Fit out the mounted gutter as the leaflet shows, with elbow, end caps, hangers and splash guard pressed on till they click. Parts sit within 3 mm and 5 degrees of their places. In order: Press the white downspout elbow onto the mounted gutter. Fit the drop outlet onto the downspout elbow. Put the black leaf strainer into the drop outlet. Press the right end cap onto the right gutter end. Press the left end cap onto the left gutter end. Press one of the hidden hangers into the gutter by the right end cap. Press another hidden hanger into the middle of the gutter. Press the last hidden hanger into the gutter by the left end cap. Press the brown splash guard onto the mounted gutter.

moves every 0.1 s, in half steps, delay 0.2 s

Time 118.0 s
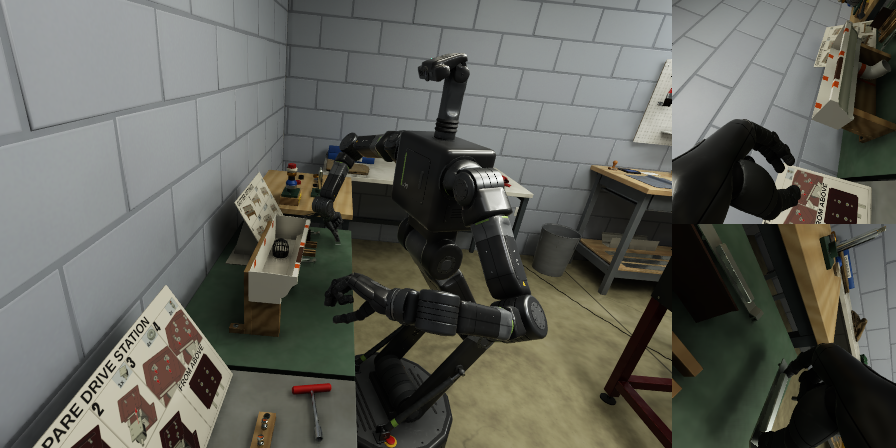C523 R518681634549587504492500600048t515504625i515590626m506544565r490540559l479539553e527583652 L512618408430571510539550423022t515472625i524435626m506435626r490460566l478461559e614622418

hold
hold
R495490490499506502500r499501499l500501499
R490476478495512503500
R483456461491522508500
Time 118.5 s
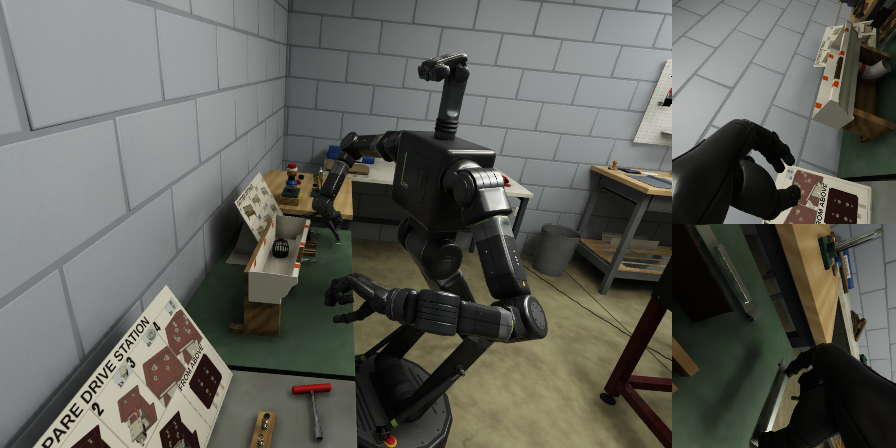C523 R518680634550587504492500600048t515504625i515590626m506545562r490542557l478541552e528582652 L512618408430571510539550423022t515472625i524435626m506435626r490460566l478461559e614622418

R479442445486532509500
R477430435484540512500
R477426432482542511500
R477424432482544508500
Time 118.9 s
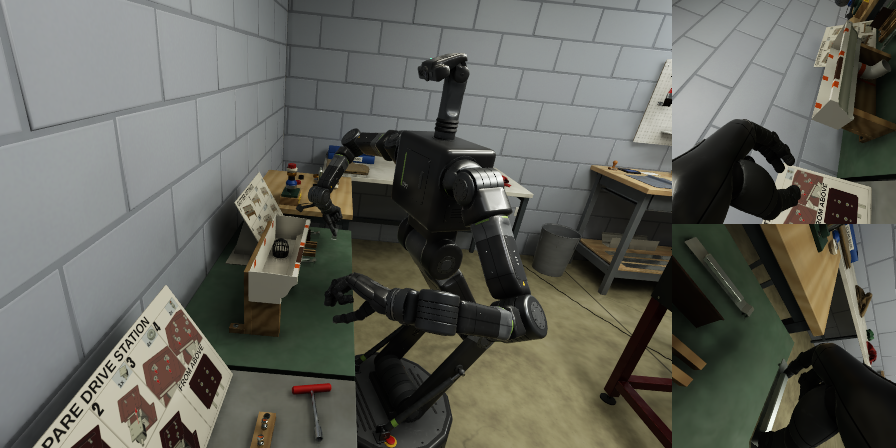C523 R515670624544589488510508599048t515504625i515590626m506545562r490542556l478542551e529579654 L512618409430571510539550423022t515472625i524435626m506435626r490460566l478461559e614622418

R477422432482544505500
R477420429482546503500
R479422431483548501500
R477422432483548498500
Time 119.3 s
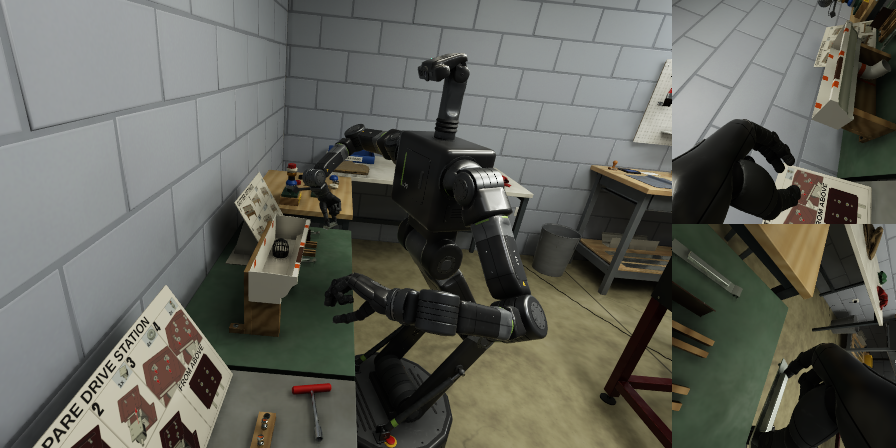C523 R510654609531589465540521589048t515504625i515590626m506545562r490542556l478542551e531573655 L512618408430571510539550423022t515472625i524435626m506435626r490460566l478461559e614622418

R476424431481546497500
R473426428484548494500
R468430427485550492500
R464434426486550488500
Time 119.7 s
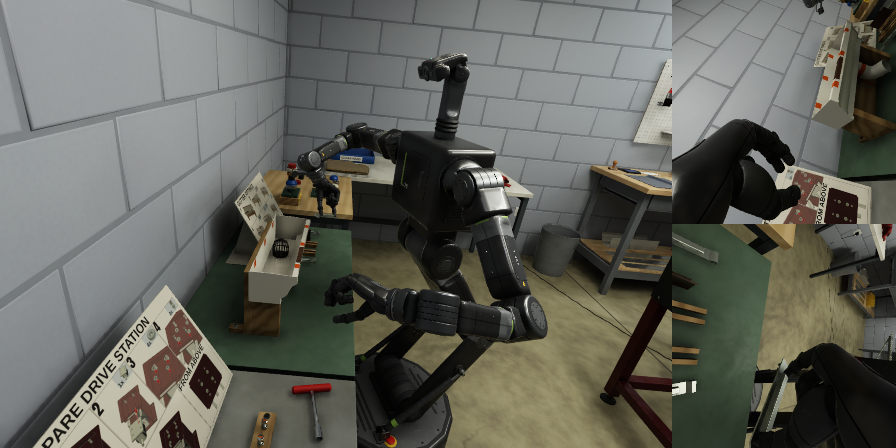C523 R505638594516583447567530568048t515504625i515590626m506545562r490542556l478542551e531571656 L512618408430571510539550423022t515472625i524435626m506435626r490460566l478461559e614622418

R460440422489548485500
R451452420493548481500e450508472
R442464417496548478500t502516500r500501500e441514461
R433478419501544477500e432518450
